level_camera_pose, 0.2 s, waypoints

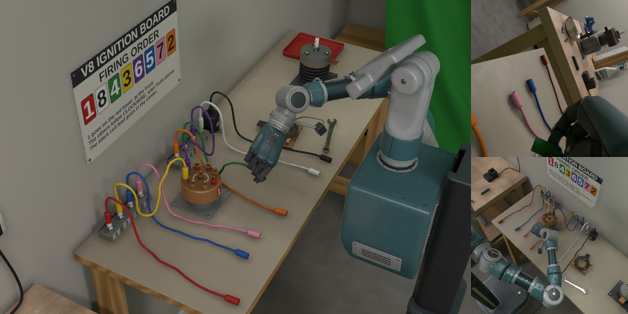R 57 1107 1243, -44 90 -1, -19 -10 -98, 3, tips 18 34 106, 18 58 107, 7 45 63, -10 42 56, -22 42 51. Base. Camera 1209, 0 64 77, 100 0 0
R514777561456590499481490402003t500500500i500500500m500500500r500500500l500500500 B500500500

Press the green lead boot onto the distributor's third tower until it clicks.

R497769561423564499494491401000t502516491i503485492l501500500 B499500500
